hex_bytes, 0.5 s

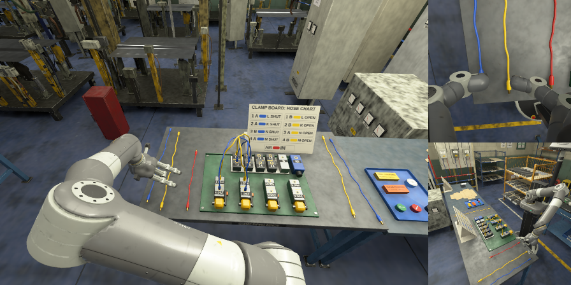R -291 752 517, 7 97 24, 99 -3 -16, 28, tips 0 -27 158, 30 125 157, 0 25 160, -30 116 164. Base. Head -13 45. Camera 904, 0 71 70, 100 0 0

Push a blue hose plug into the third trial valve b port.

58D61CB7F8004D46DCD118008008008008008008008008008008317E2800800800800800
